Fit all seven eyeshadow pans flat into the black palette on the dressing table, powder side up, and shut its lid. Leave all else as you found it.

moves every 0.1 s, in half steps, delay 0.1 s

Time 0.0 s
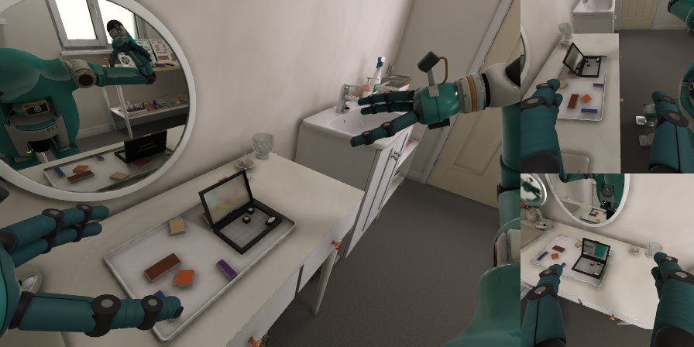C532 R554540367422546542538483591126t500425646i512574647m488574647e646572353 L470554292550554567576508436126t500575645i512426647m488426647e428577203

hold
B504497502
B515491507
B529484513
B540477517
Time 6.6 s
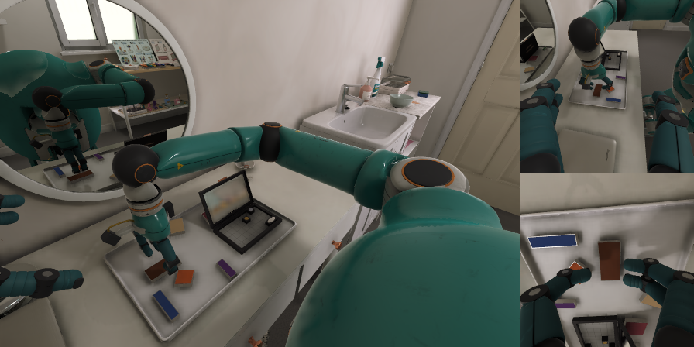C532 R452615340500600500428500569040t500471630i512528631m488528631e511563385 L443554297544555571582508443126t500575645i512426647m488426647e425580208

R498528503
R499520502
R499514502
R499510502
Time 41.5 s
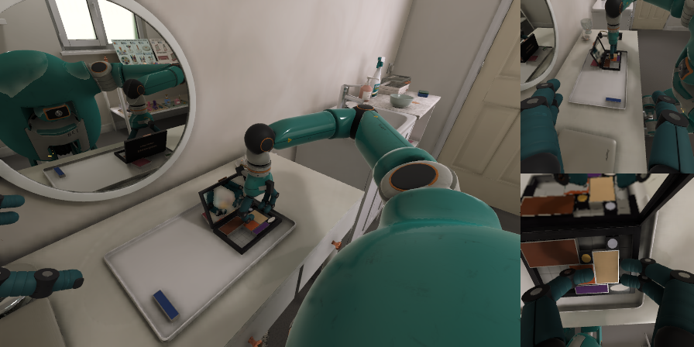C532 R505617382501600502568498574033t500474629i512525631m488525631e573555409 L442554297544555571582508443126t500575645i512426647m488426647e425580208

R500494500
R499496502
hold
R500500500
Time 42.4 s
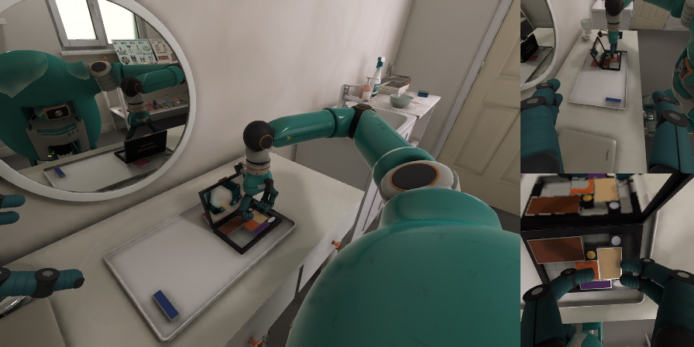C532 R503615379501600502568498574027t500478629i512522631m488521631e569556409 L443554297544555571582508443126t500575645i512426647m488426647e425580208

R452496432499502502500t500499500i500499500m500499500
R441496413t500501499i500498499m500498499
R434498403t500498500i500499500m500499500
R427498398497500500500t500501499i500497499m500497499e377518463
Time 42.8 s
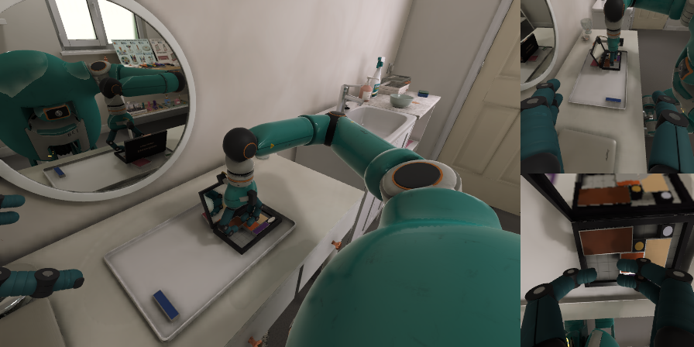C532 R492615364501600501568499573024t500478629i512520630m488519630e555561408 L443554297544555571582508443126t500575645i512426647m488426647e424580208

R429500399t500502501i500499500m500500501e381512451
R432504399t500502500i500499500m500499500e386514442
R430508398i500501500m500501500e392512436
R429508399e400512427
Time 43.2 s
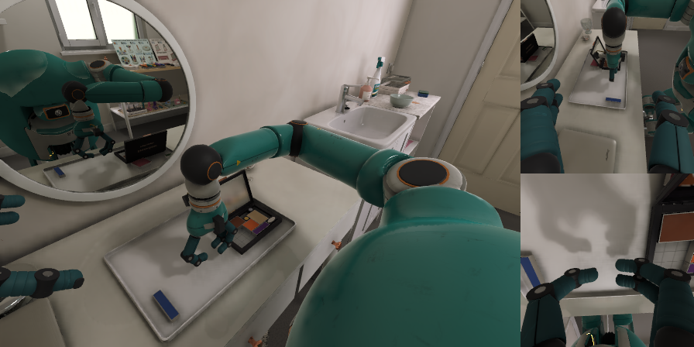C532 R474616339501600500568499573021t500480629i512518630m488518631e522565394 L443554297544555571582508443126t500575645i512426647m488426647e425580208

R434508406499502502500e414510425
R444508419
R458508437
R472504458
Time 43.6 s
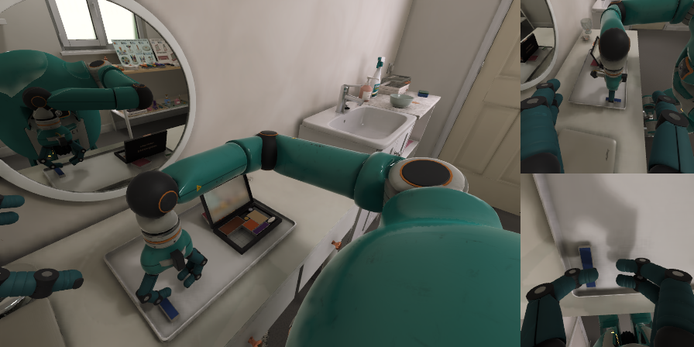C532 R462617322501600500569499572022t500480629i512519630m488519630e507566380 L442554297544555571582508443126t500575645i512426647m488426647e425580208

R484504478
R493504492
R498502499
hold
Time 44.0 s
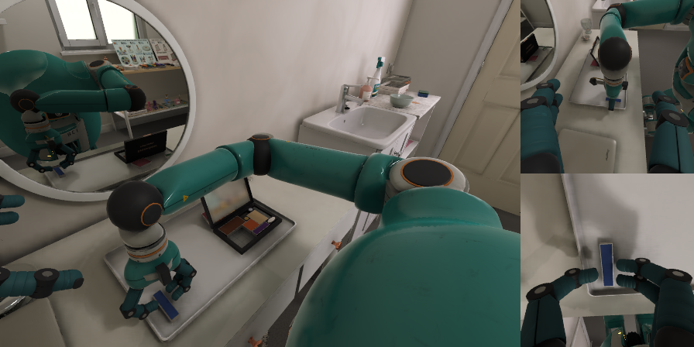C532 R460618319500600500569500572022t500480629i512519630m488519630e505567377 L442554297544555571582508443126t500575645i512426647m488426647e425580208

R500500500
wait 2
R500506500
R500512500
R500514500
R500510500
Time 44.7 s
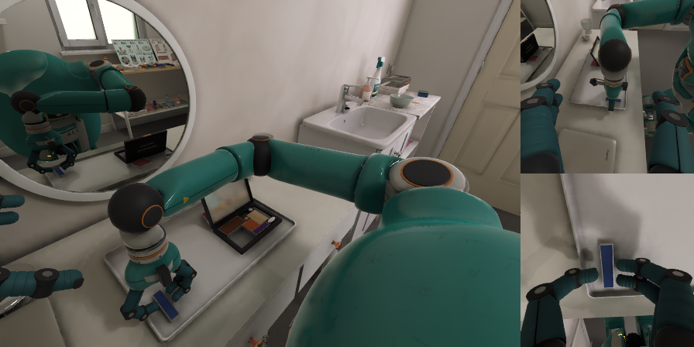C532 R460619319500600500569500572022t500480629i512519630m488519630e505567377 L442554297544555571582508443126t500575645i512426647m488426647e425580208

R500506500
R500504500
R500504500
hold
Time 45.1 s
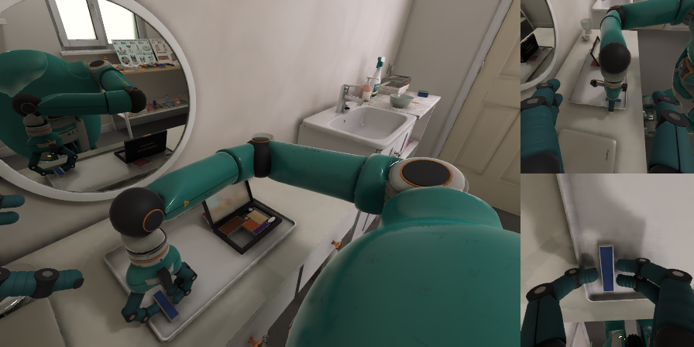C532 R460621319500600500569500572022t500480629i512519630m488519630e505568377 L442554297544555571582508443126t500575645i512426647m488426647e425580208

hold
hold
Rt500505500i500495500m500495500
hold
hold
